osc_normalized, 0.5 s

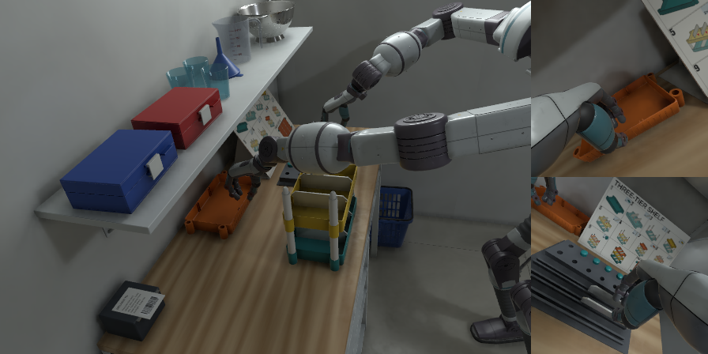R 628 -490 101, 0 -1 -100, 94 -35 0, 13, tips 21 41 153, 33 75 154, 9 75 154. L 1002 -169 66, 13 -5 -99, -93 35 -14, 21, tips 21 -38 153, 33 -78 154, 9 -79 155. Base. Camera 870 963 883, 4 -83 -55, -99 3 -12

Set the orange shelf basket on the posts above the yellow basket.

[0.000, 0.000, 0.000, 0.000, 0.000, 0.000, 0.77, 0.000, 0.000, 0.000, 0.000, 0.000, 0.000, 0.000, 0.000, 0.000, 0.000, -0.007, -0.206, 0.000, 0.000, 0.000, 0.84, 0.001, -0.038, 0.000, 0.000, 0.032, 0.000, 0.000, 0.045, 0.001, 0.000, 0.000, 0.000]
